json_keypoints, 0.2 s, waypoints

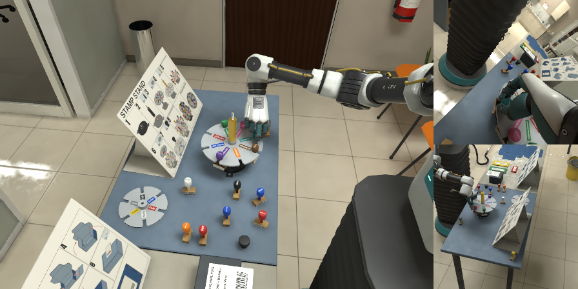R 356 -472 117, 3 3 -100, -14 99 3, 12, tips 16 33 124, 23 56 125, 7 64 126, -10 41 60, -21 40 55. Base. Camera 371 357 888, 11 -70 -71, -99 -14 -1
{"arm": {"points": [352.4, -475.6, 237.2, 358.0, -487.9, 116.9, 353.6, -456.1, 117.7], "thumb": [15.6, 33.0, 124.2], "index": [23.5, 56.1, 124.7], "middle": [6.5, 64.2, 126.1], "ring": [-10.0, 41.5, 60.3], "little": [-21.2, 39.8, 54.8]}, "base": [0.0, 0.0, 0.000]}

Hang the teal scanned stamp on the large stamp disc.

{"arm": {"points": [353.1, -475.6, 235.9, 359.2, -492.8, 115.6, 353.6, -452.2, 116.5], "thumb": [15.3, 27.5, 124.5], "index": [23.5, 61.2, 124.6], "middle": [6.6, 68.4, 125.9], "ring": [-10.3, 40.8, 60.8], "little": [-21.2, 39.6, 55.5]}, "base": [0.2, 0.5, 0.000]}
